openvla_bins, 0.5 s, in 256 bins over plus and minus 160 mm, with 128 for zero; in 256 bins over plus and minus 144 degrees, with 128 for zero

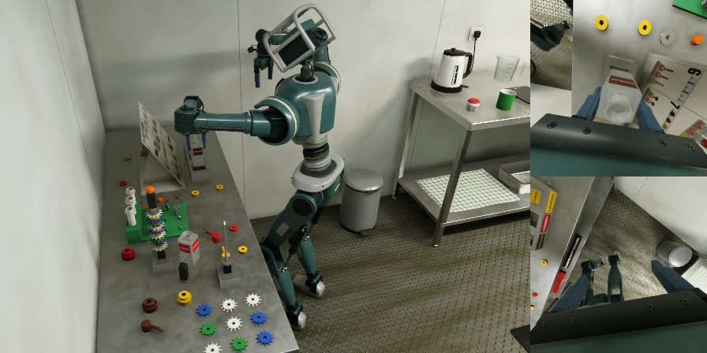R -5 -457 2125, 0 83 56, 49 -49 72, 110. L -305 -135 1985, 0 83 56, -96 14 -22, 55. Base. Camera 1157, 0 -83 -56

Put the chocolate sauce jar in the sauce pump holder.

128 128 128 128 128 128 255 129 137 132 128 128 128 110 128 128 128
